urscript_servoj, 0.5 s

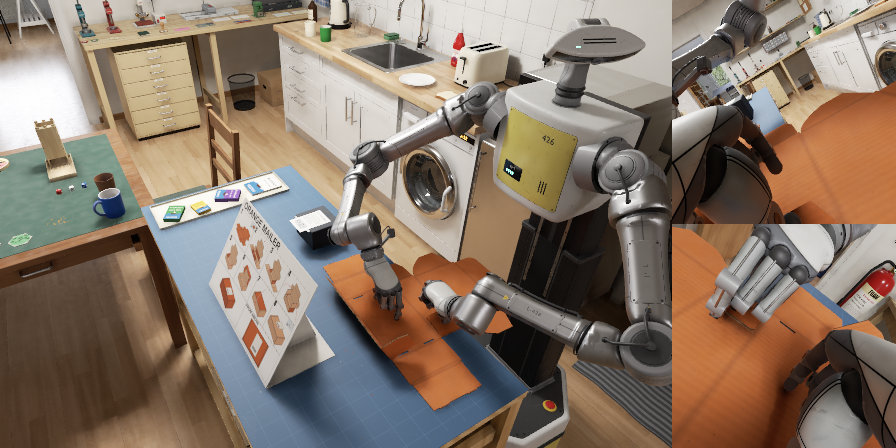R joints 46 38 -60 87 -93 55 131, 522 -29 18, 0 1 -100, -1 100 1, 52, tips 11 4 134, 17 97 135, 7 47 80, -11 43 71. L joints 38 53 -68 123 89 -32 -34, 410 41 24, -13 -35 -93, -1 93 -36, 25, tips 15 -23 122, 17 -81 124, 7 -47 81, -11 -44 72. Torso joints 803. Base. Camera 1076 748 992, -37 -72 -59, -89 46 -1
servoj([0.8051, 0.6717, -1.0460, 1.5193, -1.6275, 0.9576, 2.2902]) # right
rq_move(127) # right
set_thumb([0.011, 0.004, 0.134]) # right
set_index([0.017, 0.097, 0.135]) # right
set_middle([0.007, 0.047, 0.080]) # right
set_ring([-0.011, 0.043, 0.071]) # right
servoj([0.6600, 0.9288, -1.1922, 2.1482, 1.5494, -0.5615, -0.5958]) # left
rq_move(194) # left
set_thumb([0.015, -0.023, 0.122]) # left
set_index([0.017, -0.081, 0.124]) # left
set_middle([0.007, -0.047, 0.081]) # left
set_ring([-0.011, -0.044, 0.072]) # left
set_torso([0.803])
set_base([0.000, 0.000, 0.0000])

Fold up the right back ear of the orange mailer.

servoj([0.7903, 0.7437, -0.9687, 1.6024, -1.5170, 0.9712, 2.2560]) # right
rq_move(165) # right
set_thumb([0.012, 0.013, 0.135]) # right
set_index([0.016, 0.092, 0.136]) # right
set_ring([-0.011, 0.043, 0.072]) # right
servoj([0.7603, 0.9704, -1.1692, 2.1597, 1.5583, -0.6352, -0.5179]) # left
rq_move(167) # left
set_thumb([0.013, -0.014, 0.125]) # left
set_index([0.016, -0.086, 0.126]) # left
set_ring([-0.011, -0.044, 0.071]) # left
